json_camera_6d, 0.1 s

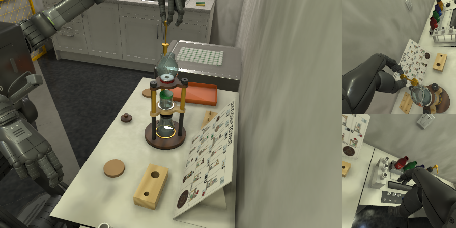R -291 130 570, -4 79 61, 83 37 -42, 69, tips 16 5 124, 21 90 125, 4 89 125, -10 40 66, -21 39 60. L -11 -316 829, -3 81 59, -57 -50 65, 23, tips 22 -38 125, 23 -64 125, 4 -87 126, -10 -40 66, -22 -39 60. Base. Camera 803, 4 -79 -61
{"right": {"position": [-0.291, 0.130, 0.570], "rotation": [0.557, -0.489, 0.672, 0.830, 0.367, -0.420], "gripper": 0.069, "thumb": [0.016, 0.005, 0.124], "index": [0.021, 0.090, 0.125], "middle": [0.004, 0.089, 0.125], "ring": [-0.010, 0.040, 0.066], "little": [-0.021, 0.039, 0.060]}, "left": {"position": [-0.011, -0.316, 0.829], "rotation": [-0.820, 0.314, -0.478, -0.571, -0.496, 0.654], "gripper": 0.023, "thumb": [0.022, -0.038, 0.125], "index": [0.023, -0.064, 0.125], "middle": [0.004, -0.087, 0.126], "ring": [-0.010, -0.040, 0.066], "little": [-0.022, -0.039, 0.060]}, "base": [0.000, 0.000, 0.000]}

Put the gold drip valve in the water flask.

{"right": {"position": [-0.292, 0.129, 0.570], "rotation": [0.557, -0.489, 0.671, 0.830, 0.368, -0.420], "gripper": 0.069, "thumb": [0.015, 0.005, 0.124], "index": [0.021, 0.090, 0.125], "middle": [0.004, 0.089, 0.126], "ring": [-0.010, 0.040, 0.066], "little": [-0.021, 0.039, 0.060]}, "left": {"position": [-0.003, -0.333, 0.857], "rotation": [-0.814, 0.321, -0.484, -0.580, -0.494, 0.648], "gripper": 0.007, "thumb": [0.023, -0.047, 0.121], "index": [0.022, -0.057, 0.122], "middle": [0.004, -0.087, 0.125], "ring": [-0.010, -0.040, 0.066], "little": [-0.021, -0.039, 0.060]}, "base": [0.000, 0.000, 0.000]}
